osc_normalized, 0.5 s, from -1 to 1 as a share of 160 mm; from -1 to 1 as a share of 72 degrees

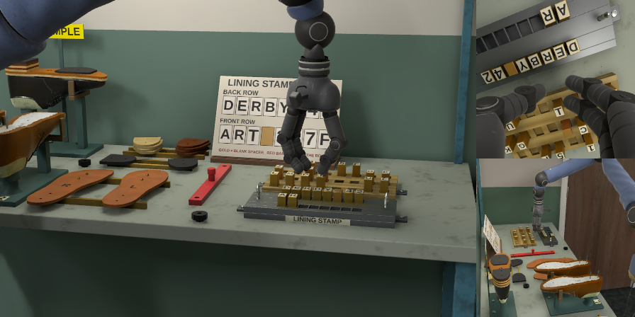R 445 -816 884, 0 0 -100, 52 85 0, 24, tips 0 -24 177, 15 22 178, -15 22 178. Base. Camera -1084 -784 1294, 96 7 -25, 7 -100 -1

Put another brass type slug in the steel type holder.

[0.237, -0.090, -0.005, 0.000, -0.004, -0.709, 0.69, 0.000, 0.000, 0.000, 0.000, 0.000, 0.000, 0.000, 0.000, 0.000, 0.000, 0.000, 0.000]
